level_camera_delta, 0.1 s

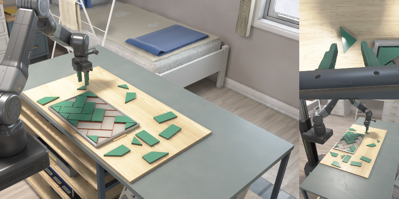R -317 911 1659, 1 100 0, 73 -1 -68, 45. Base. Camera 970, 2 52 85, 100 -3 0

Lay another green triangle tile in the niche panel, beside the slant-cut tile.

R500504500500500500500 B500500500
